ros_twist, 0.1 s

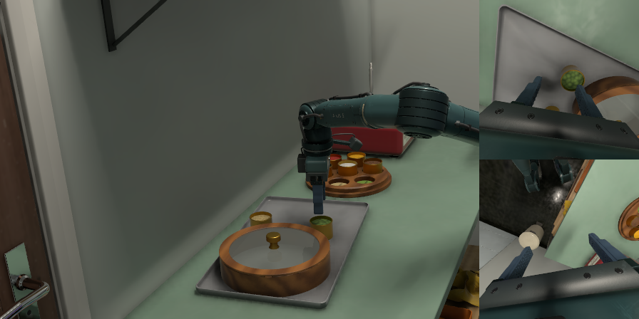R 415 31 290, 0 0 -100, 0 100 0, 110. L 252 610 78, 1 0 -100, -92 40 -1, 66. Base. Camera -1095 1052 705, 92 -18 -34, -22 -97 -8

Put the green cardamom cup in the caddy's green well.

right_twist: {linear: {x: 0.000, y: 0.000, z: 0.000}, angular: {x: 0.00, y: 0.00, z: 0.00}}
right_gripper: {position: 0.110}
left_twist: {linear: {x: -0.073, y: 0.019, z: -0.014}, angular: {x: -0.05, y: -0.05, z: -0.19}}
left_gripper: {position: 0.066}
cmd_vel: {linear: {x: 0.000, y: 0.000}, angular: {z: 0.00}}
